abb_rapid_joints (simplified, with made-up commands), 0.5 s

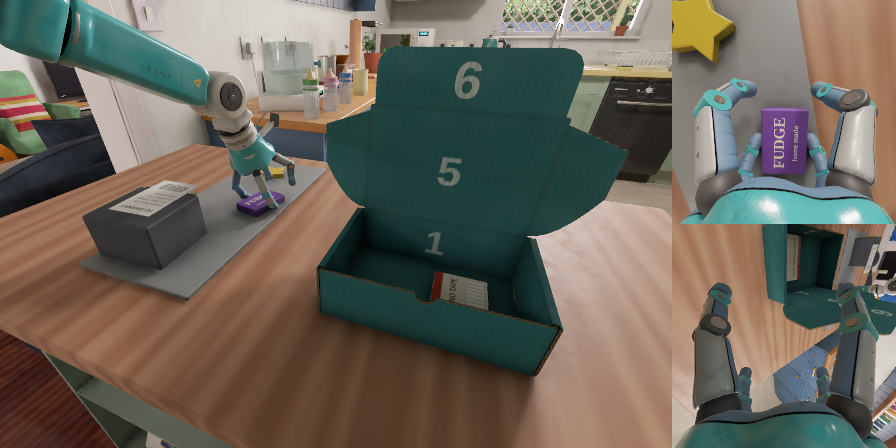R joints 52 44 -25 72 96 -91 -17, 549 -234 1063, 1 67 -75, 72 51 47, 126, tips 0 -73 123, 73 0 123, 0 73 123, -73 0 123. L joints 70 42 -93 44 -76 39 -45, 665 360 875, 41 -10 -91, 48 -82 30, 78, tips 0 45 123, 46 0 124, 0 -46 123, -47 0 123. Torso joints 531. Base. Head 20 31. Camera 161 31 1147, 80 29 -52, 34 -94 0
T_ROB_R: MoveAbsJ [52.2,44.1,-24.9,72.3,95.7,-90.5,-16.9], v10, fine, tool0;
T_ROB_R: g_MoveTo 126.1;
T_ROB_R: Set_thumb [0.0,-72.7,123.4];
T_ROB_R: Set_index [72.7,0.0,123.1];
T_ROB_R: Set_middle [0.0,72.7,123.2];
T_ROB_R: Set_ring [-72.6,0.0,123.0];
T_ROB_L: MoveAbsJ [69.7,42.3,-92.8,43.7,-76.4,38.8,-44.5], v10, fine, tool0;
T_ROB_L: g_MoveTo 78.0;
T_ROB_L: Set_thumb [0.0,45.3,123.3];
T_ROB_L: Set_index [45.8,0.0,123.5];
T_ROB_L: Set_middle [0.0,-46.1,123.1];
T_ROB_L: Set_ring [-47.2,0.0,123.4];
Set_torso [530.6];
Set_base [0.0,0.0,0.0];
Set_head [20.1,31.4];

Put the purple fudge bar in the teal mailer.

T_ROB_R: Set_thumb [0.0,-72.7,123.5];
T_ROB_R: Set_index [72.6,0.0,123.1];
T_ROB_R: Set_middle [0.0,73.0,123.1];
T_ROB_R: Set_ring [-72.5,0.0,123.0];
T_ROB_L: MoveAbsJ [69.6,43.1,-93.2,45.1,-76.9,38.3,-43.6], v20, fine, tool0;
T_ROB_L: g_MoveTo 62.9;
T_ROB_L: Set_thumb [0.0,45.7,123.4];
T_ROB_L: Set_index [36.3,0.0,122.5];
T_ROB_L: Set_middle [0.0,-36.6,122.0];
T_ROB_L: Set_ring [-37.9,0.0,122.3];
Set_base [0.2,0.0,0.0];
